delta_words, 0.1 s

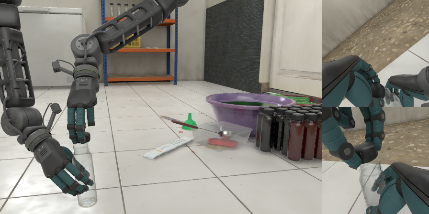R -186 306 636, 64 72 27, 32 7 -95, 35, tips 14 21 124, 21 69 125, 4 72 125, -13 67 121. L -193 191 628, 1 100 1, -14 0 99, 31, tips 15 -24 124, 24 -69 125, 6 -71 125, -10 -43 56. Base. Camera 380, 0 19 98, 100 0 0

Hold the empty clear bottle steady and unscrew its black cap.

R away 1 tipaway 0 close 15t502538486i500481494m500487495r500495499 L right 0 close 15t502474492i498511497m500514495r500500500 B500500500
